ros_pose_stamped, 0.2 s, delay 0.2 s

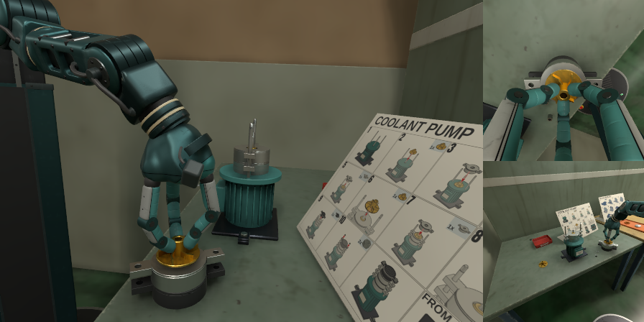R 505 127 86, 0 0 -100, -80 -60 -1, 14, tips 0 -15 152, 13 8 152, -13 8 152. Base. Camera 811 -70 287, -67 70 -23, 71 70 5
pose: {position: {x: 0.5047, y: 0.1270, z: 0.0863}, orientation: {x: -0.894, y: 0.448, z: -0.002, w: 0.002}}
gripper: {position: 0.0139}
thumb: {thumb_x: 0.0000, thumb_y: -0.0152, thumb_z: 0.1520}
index: {index_x: 0.0134, index_y: 0.0078, index_z: 0.1517}
middle: {middle_x: -0.0130, middle_y: 0.0075, middle_z: 0.1519}
base: {forward: 0.0000, left: 0.0000, turn_left: 0.000}

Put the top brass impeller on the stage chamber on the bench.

pose: {position: {x: 0.5056, y: 0.1277, z: 0.0802}, orientation: {x: -0.894, y: 0.448, z: -0.003, w: 0.006}}
gripper: {position: 0.0005}
thumb: {thumb_x: 0.0000, thumb_y: -0.0028, thumb_z: 0.1462}
index: {index_x: -0.0005, index_y: -0.0022, index_z: 0.1427}
middle: {middle_x: 0.0010, middle_y: -0.0025, middle_z: 0.1434}
